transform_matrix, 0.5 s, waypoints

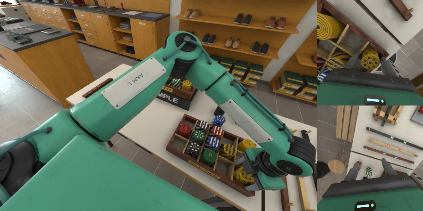R 704 -422 262, 0 1 -100, -92 -40 0, 70. L 356 -214 66, -1 0 -100, -91 -41 1, 70. Base. Camera 127 31 564, 61 30 -74, 43 -90 0
right matrix: 0.398 -0.917 -0.004 0.704 -0.917 -0.398 0.008 -0.422 -0.009 0.001 -1.000 0.262; gripper: 0.070
left matrix: 0.414 -0.910 -0.008 0.356 -0.910 -0.414 -0.004 -0.214 0.000 0.009 -1.000 0.066; gripper: 0.070
base: 0.000 0.000 0.000

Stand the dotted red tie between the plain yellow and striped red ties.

right matrix: 0.736 -0.677 -0.008 0.742 -0.677 -0.736 0.003 -0.316 -0.008 0.003 -1.000 0.197
left matrix: 0.532 -0.847 -0.002 0.360 -0.847 -0.532 0.000 -0.188 -0.001 0.002 -1.000 0.199
